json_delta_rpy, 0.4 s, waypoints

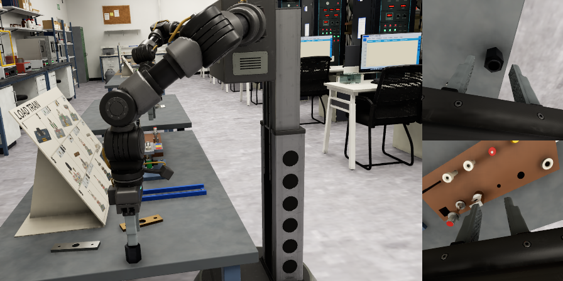R 384 -362 904, 0 0 -100, -21 -98 0, 36. L 428 619 826, 1 0 -100, 4 100 0, 54. Base. Camera 351 1436 1242, -13 -96 -25, -99 14 -5

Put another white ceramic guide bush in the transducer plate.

{"right": {"position": {"x": -4.2, "y": -118.2, "z": -63.0}, "rotation": {"roll": -0.3, "pitch": 0.2, "yaw": -16.0}}, "left": {"position": {"x": 0.1, "y": 0.0, "z": 0.1}}}
